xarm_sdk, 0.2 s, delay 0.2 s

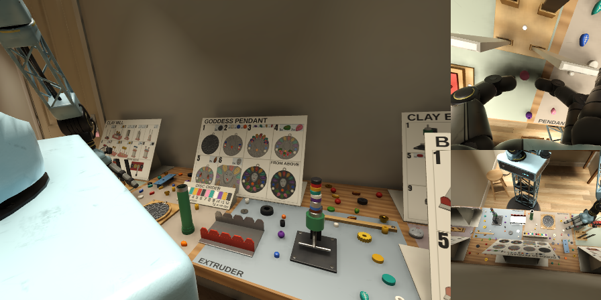R 232 729 811, 12 2 -99, 57 -82 5, 30, tips 0 -28 158, 30 124 157, 0 26 160, -30 123 159. Camera 153 -163 1141, 59 77 -26, 78 -62 -8
arm.set_servo_cartesian([231.6, 728.5, 810.8, 177.1, -6.2, 35.0])
arm.set_gripper_position(170)
arm.move_thumb(0.0, -28.1, 158.3)
arm.move_index(30.3, 124.3, 157.1)
arm.move_middle(0.0, 25.7, 160.4)
arm.move_ring(-30.3, 122.9, 158.6)

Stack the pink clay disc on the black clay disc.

arm.set_servo_cartesian([231.3, 727.0, 799.6, 177.1, -6.2, 35.0])
arm.move_thumb(0.0, -27.9, 158.4)
arm.move_index(30.3, 123.8, 157.5)
arm.move_middle(0.0, 25.5, 160.3)
arm.move_ring(-30.3, 125.4, 156.2)
